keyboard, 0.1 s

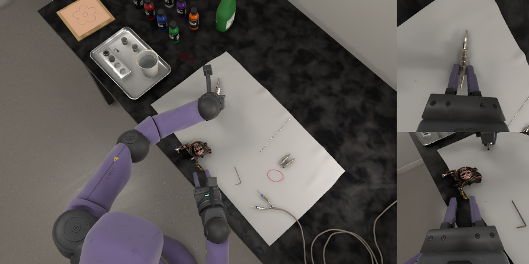R 16 1001 222, -21 41 89, 97 0 23, 24. L 64 1016 474, 20 82 54, 98 -17 -10, 16. Camera 1034, 1 94 33, 100 -1 0

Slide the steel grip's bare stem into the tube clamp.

L> a1 r1 s1 x16
